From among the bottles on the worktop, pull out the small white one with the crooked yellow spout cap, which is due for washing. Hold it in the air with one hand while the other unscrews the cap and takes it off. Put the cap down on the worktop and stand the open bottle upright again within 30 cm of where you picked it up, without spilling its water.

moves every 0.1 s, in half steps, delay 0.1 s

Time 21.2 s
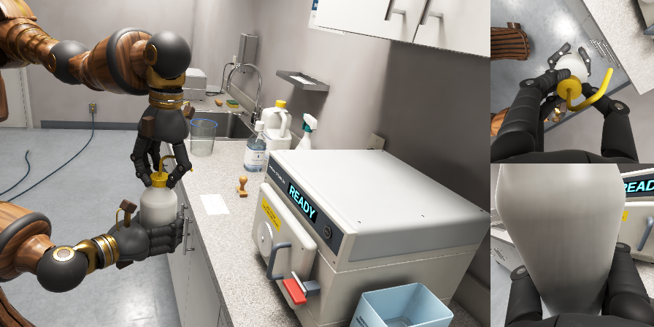C524 R478610409564503577577500436021t500477642i523516644m500515644r477516644e361586387 L472579401500600500589500455032t500521644i523489646m500471646r477485646e408541454

R497496500501500499500 L499498501
hold
R499496501 L500498503499492499500
L502498504499478499500
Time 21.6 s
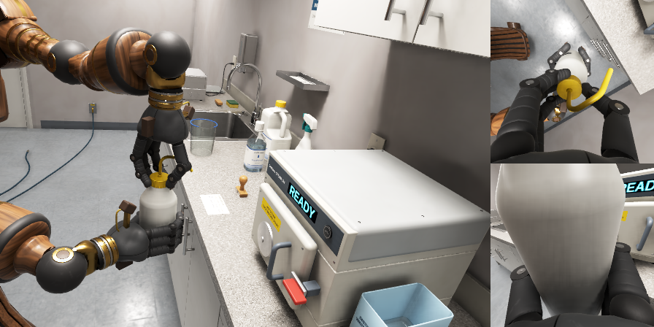C524 R477610409564502577577500436021t500477642i523516644m500515644r477516644e361586387 L472579401500600500589501455032t500521644i523489646m500471646r477485646e408541454

L500498503500462500500
L500498503500446500500
L500498503500428497500
Ri500490497m500492498r500491497 L500498503500408497500t500472487i500505498m500523493r500520492
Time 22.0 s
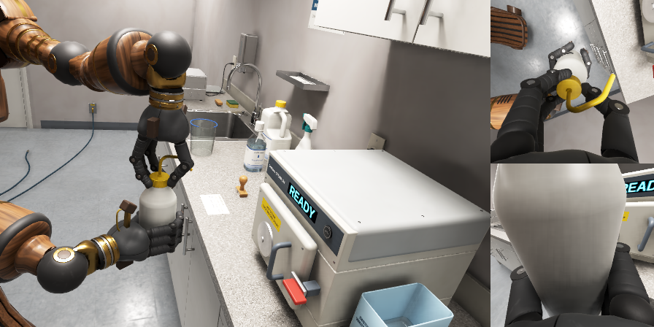C524 R477610409563502578578500437020t500477642i523515644m500514644r477514644e361585386 L472579401499600500597501474032t500521644i523490645m500471646r477484646e408541454

R499498499 L497500503500398500500
L497498506500394500500
R500496500 L499498504500394500500i500509497r500517493
R501498501 L502500504499396499500
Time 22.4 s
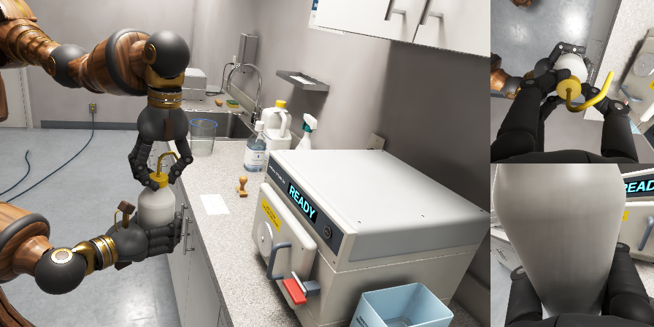C524 R477610409563502578578501437020t500477642i523514644m500514644r477514643e361585386 L472579401499600500588501548032t500520644i523489646m500471646r477486646e408543454

R503500503 L502500504501396499500
L500500503501396499500
L499498501499398499500
L497498500499398499500
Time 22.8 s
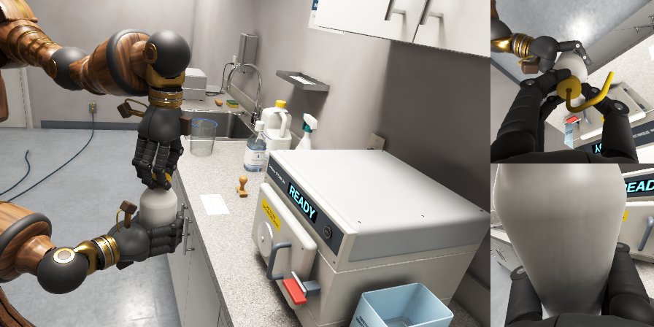C524 R478610409563502577577501437020t500477642i523514644m500514644r477513643e361584386 L472579402500600500529500596032t500520644i523489646m500471646r477486646e408545454

L497498500501396499500
L497498497501398499500
R499498499 L497500497500398500500
L499500499499398499500
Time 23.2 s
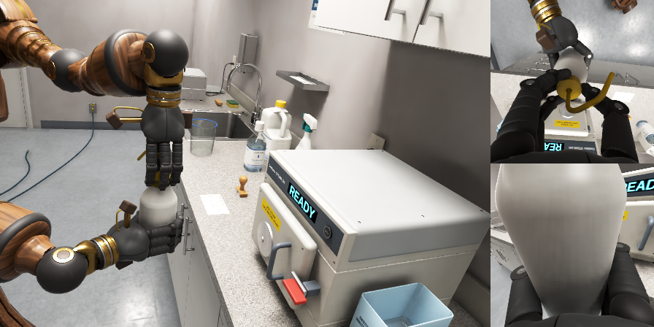C524 R477610409563502577577502437019t500477642i523514644m500514644r477513643e361585386 L471579402500600500463500593032t500521644i523489646m500471646r477486646e407545453

L500498500500398497500
L500496500501396499500
R497496500 L500498497500396500500
R499496499 L501500496499398499500
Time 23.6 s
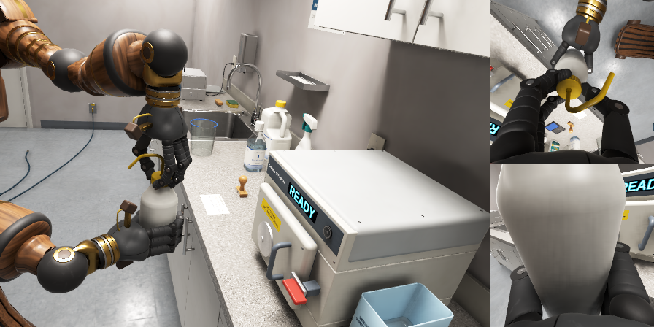C524 R477610409563502577577501437019t500477642i523514644m500514644r477513643e361585386 L471579402500600500405500532032t500521644i523489646m500471646r477486646e407545453

L503500497500398497500
R499496499 L501500499501398499500
L501498501500398500500
L501498501500398500500
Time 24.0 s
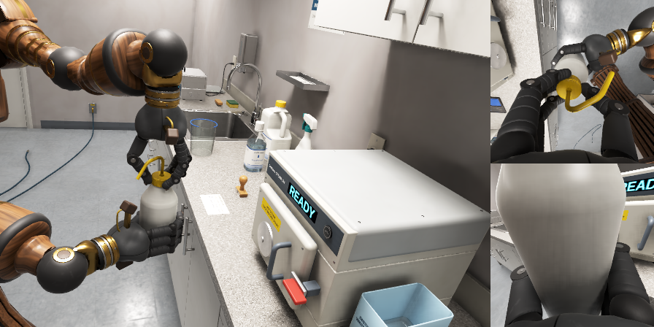C524 R478610409563502577577501437019t500477642i523514644m500514644r477513643e361585387 L471579401500600500409500458032t500521644i523489646m500471646r477486646e407544453

L503498503501396499500
L504500504501396499500
Rr500493499 L504500501500398500500
L503500503500398500500
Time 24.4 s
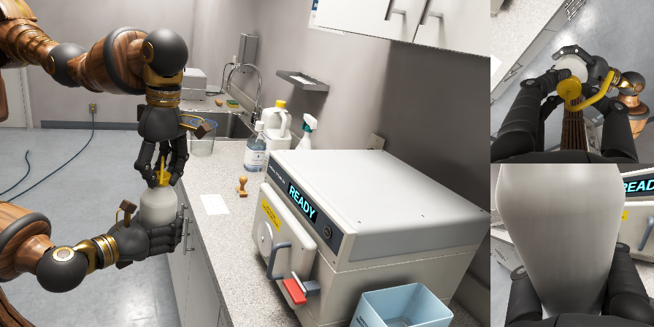C524 R477610409564503577577501436019t500477642i523514644m500514644r477513643e361585387 L471578400500600500464500407032t500521644i523489646m500471646r477486646e407542453

L503498503501398499500
Rr500491497 L499496504501398499500
L497490503499414499500
L502492504500438500500
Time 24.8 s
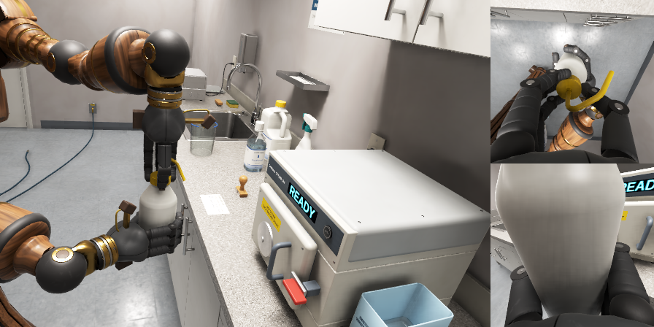C524 R477610409564503577577500436019t500477642i523514644m500514644r477514644e360586387 L472578400500600500539500408032t500521644i523489646m500471646r477486646e407541453

L504496504500466500500
L503498503500486500500
hold
hold
